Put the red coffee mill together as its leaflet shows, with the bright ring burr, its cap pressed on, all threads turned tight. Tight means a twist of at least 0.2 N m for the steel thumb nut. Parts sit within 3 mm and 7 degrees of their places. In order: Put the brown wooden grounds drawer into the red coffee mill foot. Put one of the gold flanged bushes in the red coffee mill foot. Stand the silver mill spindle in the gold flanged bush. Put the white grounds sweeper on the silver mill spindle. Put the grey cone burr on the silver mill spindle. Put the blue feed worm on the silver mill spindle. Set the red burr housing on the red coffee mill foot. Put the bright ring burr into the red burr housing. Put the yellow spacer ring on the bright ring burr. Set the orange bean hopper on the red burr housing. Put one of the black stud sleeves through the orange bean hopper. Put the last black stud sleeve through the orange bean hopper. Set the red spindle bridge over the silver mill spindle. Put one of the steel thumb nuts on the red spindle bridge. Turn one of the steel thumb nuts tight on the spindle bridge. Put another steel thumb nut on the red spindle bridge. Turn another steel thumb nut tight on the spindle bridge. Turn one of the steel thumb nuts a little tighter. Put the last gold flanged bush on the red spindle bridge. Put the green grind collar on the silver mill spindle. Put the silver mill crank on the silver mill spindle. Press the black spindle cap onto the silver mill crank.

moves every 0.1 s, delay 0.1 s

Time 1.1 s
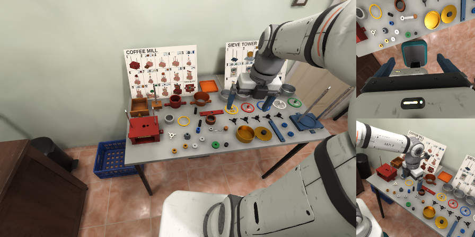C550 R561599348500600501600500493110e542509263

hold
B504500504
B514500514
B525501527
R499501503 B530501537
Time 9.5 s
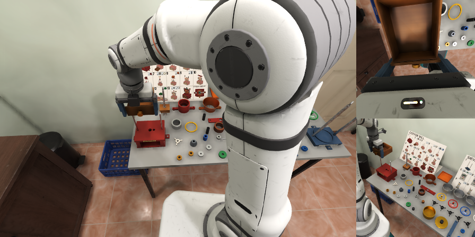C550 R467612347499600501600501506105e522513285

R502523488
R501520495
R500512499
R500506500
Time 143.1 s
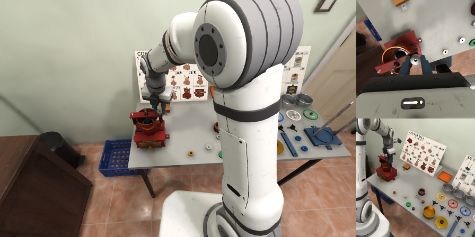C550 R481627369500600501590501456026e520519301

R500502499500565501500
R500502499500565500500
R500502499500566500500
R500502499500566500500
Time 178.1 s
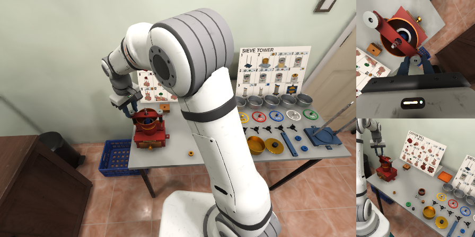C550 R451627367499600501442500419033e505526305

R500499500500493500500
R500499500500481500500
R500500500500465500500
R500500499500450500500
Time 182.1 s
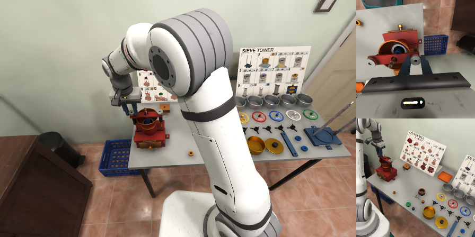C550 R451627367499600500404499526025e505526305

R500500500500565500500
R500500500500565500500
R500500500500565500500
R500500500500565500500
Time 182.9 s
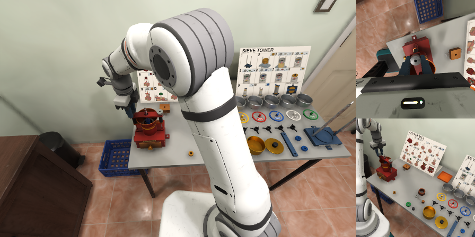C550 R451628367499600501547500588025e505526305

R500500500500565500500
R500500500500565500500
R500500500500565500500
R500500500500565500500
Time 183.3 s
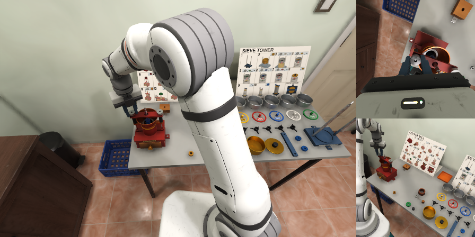C550 R451628367499600501598501518025e505525305

R500500500499565500500
R500500500499565500500
R500500501500565500500
R500500501500565500500
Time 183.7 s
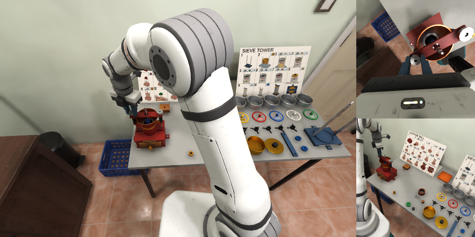C550 R451628367499600501576501435025e505526305

R500500501500564500500
R500500500500564500500
R500500500500565500500
R500500500500565500500
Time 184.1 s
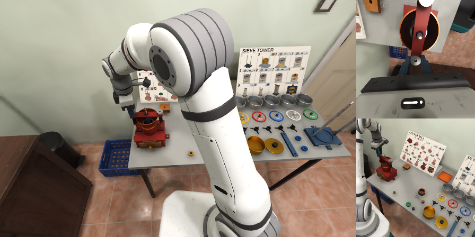C550 R451628367499600501496501400025e505526305

R500500500500558500500
R500500500500546500500
R500500500500530500500
R500500500500515500500
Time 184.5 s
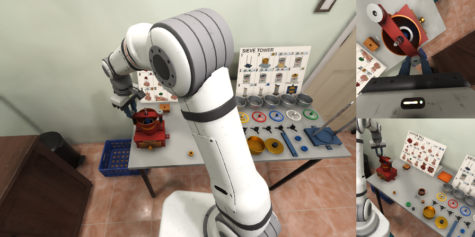C550 R451628367499600501443500418025e505526305

hold
hold
hold
R500500500500499500510
R500500500500499500508
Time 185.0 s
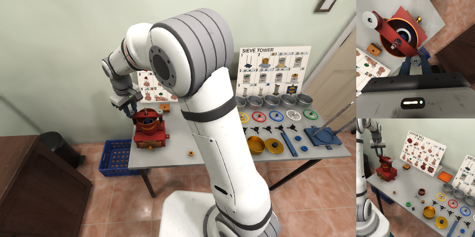C550 R451628367499600501442500419025e505526305

hold
hold
R500499500500494500500
R500499500500482500500
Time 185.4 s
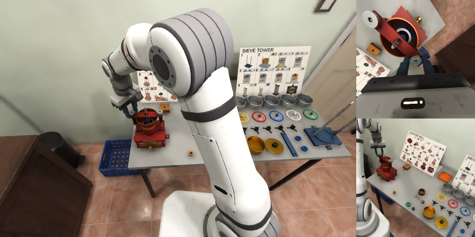C550 R451628367499600501447500415033e505526305

R500500500500465500500
R500500500500449500500
R500500500500440500500
R500499500500436500500
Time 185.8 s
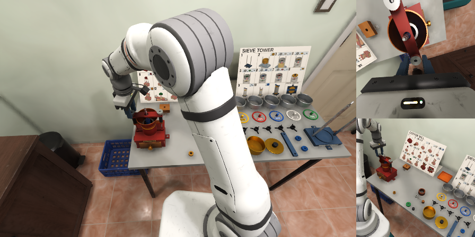C550 R451628367499600501514501401033e505526305

R501500500500435500500
R500500500500435500500
R500500500500435500500
R500499500500435500500
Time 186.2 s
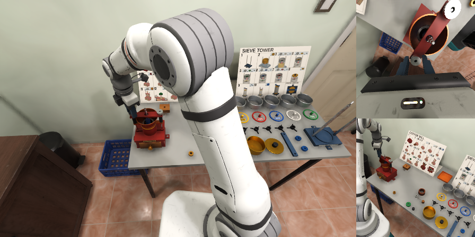C550 R451628367499600501580501441033e505526305

R500499500500436500500
R500500500500436500500
R500500499500435500500
R500500499500435500500
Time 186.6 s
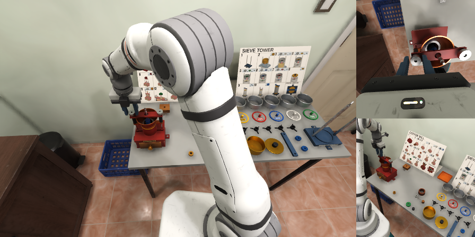C550 R451628367499600500593501536033e505526305

R501499500500435500500
R500500500500435500500
R500500500500435500500
R500500500500436500500
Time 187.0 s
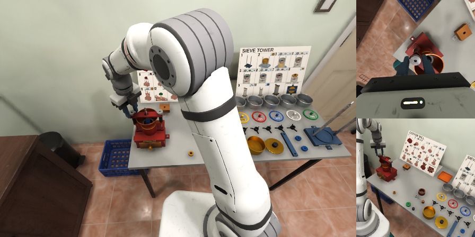C550 R451628367499600500530500596033e505526305

R500499500501436500500
R500500500501435500500
R500500500500435500500
R500500500500435500500
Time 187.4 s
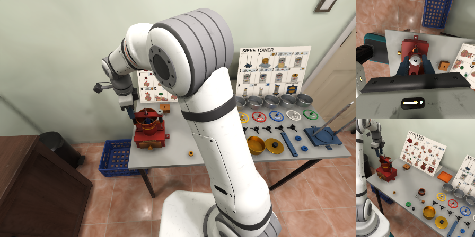C550 R451628367499600501454499589033e505526305

R500500500500435500500
R501499499500435500500
R500499500500436500500
R500500500500436500500
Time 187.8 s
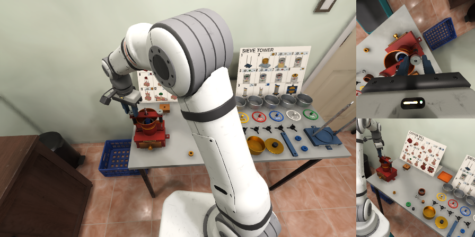C550 R451627367499600501400499508033e505526305

R500500500500442500500
R500500500500454500500
R500499500500470500482
R500500500500486500500
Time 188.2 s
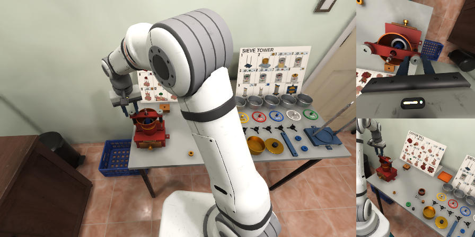C550 R451627367500600501411500455033e505526305

hold
hold
hold
hold
R500500500500506500500
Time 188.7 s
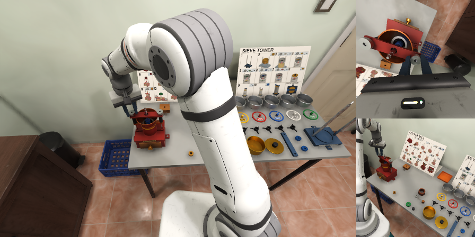C550 R451627367500600501412500453025e505526305

R500500500500518500500
R500500500500535500500
R500500500500551500500
R500500500500560500500
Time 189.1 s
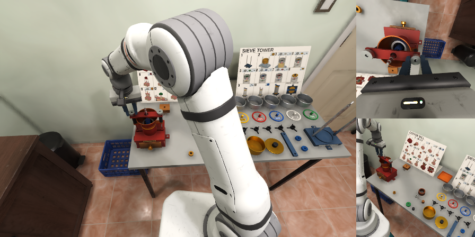C550 R451627367500600501400500494024e505526305

R500500500500564500500
R500500500500565500500
R500500500500565500500
R500500500500565500500
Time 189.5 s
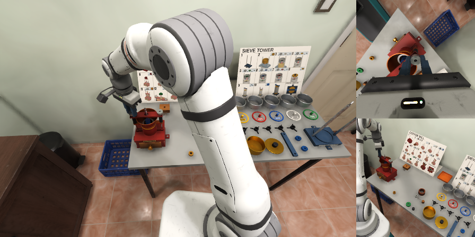C550 R451627367499600500441499581024e505526305

R500500500500565500500
R500500500500565500500
R500500500500565500500
R500500500500565500500
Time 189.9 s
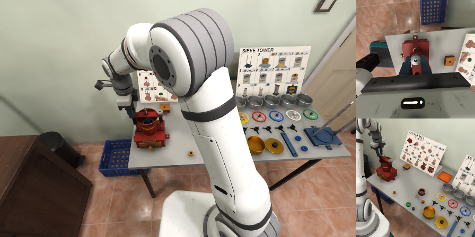C550 R451627367499600501526500596024e505526305

R500500500500565500500
R500500500500564500500
R500500500500564500500
R500500501500565500500
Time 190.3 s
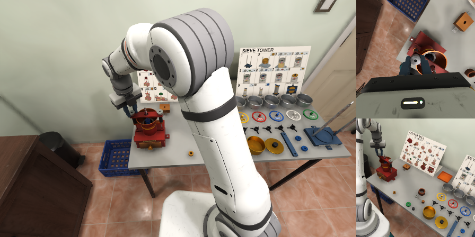C550 R451628367499600501592501540024e505526305

R500500501500565500500
R500500501500565500500
R500500501500565500500
R500500501500565500500
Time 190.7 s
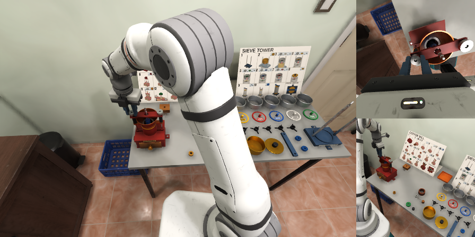C550 R451628367499600501588501453024e505526305

R500500501500565500500
R500500501500565500500
R500500501500565500500
R500500501500565500500
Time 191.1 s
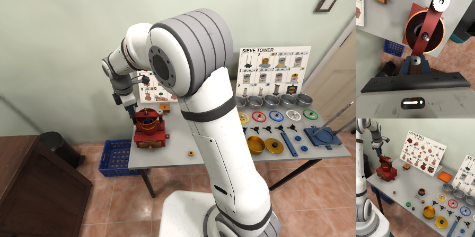C550 R451628367499600501529501404024e505526305

R500500500500565500500
R501500500500558500500
R501500500500546500500
R500500500500530500500
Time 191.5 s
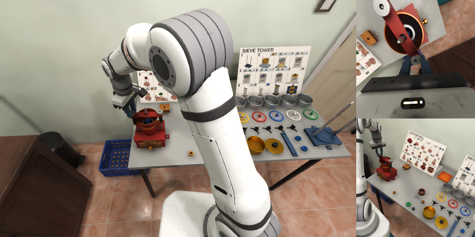C550 R451628367499600501448500415024e505526305

R500500500500514500500
hold
hold
R500500500500500500510
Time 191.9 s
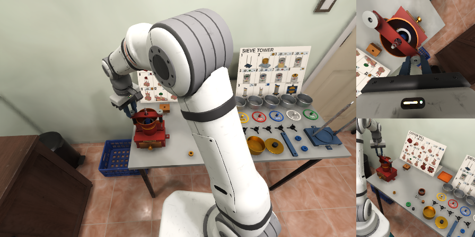C550 R451628367499600501442500418024e505526305

R500500500500500500509
hold
hold
R500500500500498500500
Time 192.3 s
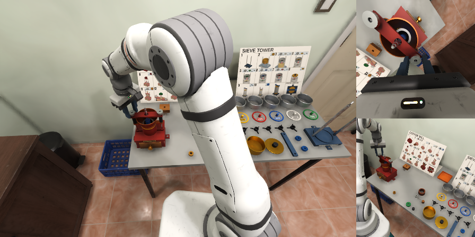C550 R451628367499600501442500418033e505526305

R500500500500488500500
R500500500500474500500
R500499500500456500500
R500499500500444500500
